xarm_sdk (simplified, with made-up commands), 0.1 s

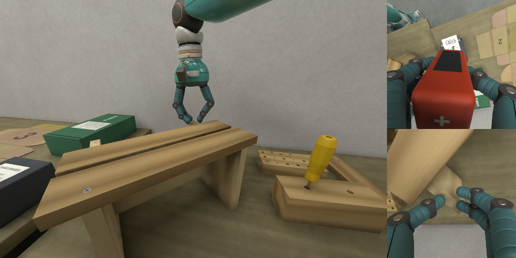R 576 0 952, -1 -5 -100, 22 97 -5, 15, tips 0 -17 144, 12 15 146, -12 14 146. L 366 446 1202, -4 -4 -100, 55 84 -5, 34, tips 0 24 143, 12 -28 147, -12 -28 146. Base. Head 0 22. Camera 200 0 1068, 93 0 -37, 0 -100 0
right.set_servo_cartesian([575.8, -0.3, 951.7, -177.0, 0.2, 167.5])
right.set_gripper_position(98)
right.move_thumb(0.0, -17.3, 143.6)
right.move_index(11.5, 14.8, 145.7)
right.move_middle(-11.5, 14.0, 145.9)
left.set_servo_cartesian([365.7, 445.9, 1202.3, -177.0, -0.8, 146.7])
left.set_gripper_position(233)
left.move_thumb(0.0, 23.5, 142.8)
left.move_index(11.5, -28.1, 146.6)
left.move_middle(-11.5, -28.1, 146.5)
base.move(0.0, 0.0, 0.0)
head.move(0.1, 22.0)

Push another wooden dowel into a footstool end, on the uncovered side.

right.set_servo_cartesian([575.8, 3.9, 949.7, -178.0, -0.1, 167.6])
right.set_gripper_position(84)
right.move_thumb(0.0, -15.8, 143.4)
right.move_index(11.5, 14.1, 145.5)
right.move_middle(-11.5, 13.3, 145.7)
left.set_servo_cartesian([366.3, 446.4, 1204.1, -177.0, -0.7, 146.7])
left.set_gripper_position(134)
left.move_thumb(0.0, -19.4, 116.8)
left.move_index(11.5, 12.0, 129.3)
left.move_middle(-11.5, 12.3, 128.3)
base.move(0.0, 0.1, 0.0)
